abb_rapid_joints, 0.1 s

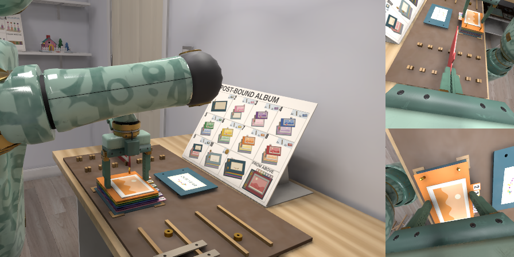R joints 113 12 -106 113 -113 89 -17, 400 -6 56, 1 -1 -100, 100 0 1, 92. L joints 55 72 -37 100 -89 96 -100, 476 313 113, 1 -71 -71, -100 -1 -1, 1. Torso joints 221. Camera 111 -741 401, 53 81 -25, 84 -54 5
T_ROB_R: MoveAbsJ [113.4,12.3,-106.0,113.0,-112.6,88.6,-17.3], vmax, fine, tool0;
T_ROB_R: g_MoveTo 91.9;
T_ROB_L: MoveAbsJ [54.7,72.3,-37.3,99.9,-89.4,96.4,-99.7], vmax, fine, tool0;
T_ROB_L: g_MoveTo 1.3;
Set_torso [220.6];

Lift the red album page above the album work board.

T_ROB_R: MoveAbsJ [113.5,12.3,-106.0,113.1,-112.6,88.6,-17.3], vmax, fine, tool0;
T_ROB_L: MoveAbsJ [55.0,72.3,-37.3,99.9,-89.5,96.9,-99.6], vmax, fine, tool0;
T_ROB_L: g_MoveTo 0.0;
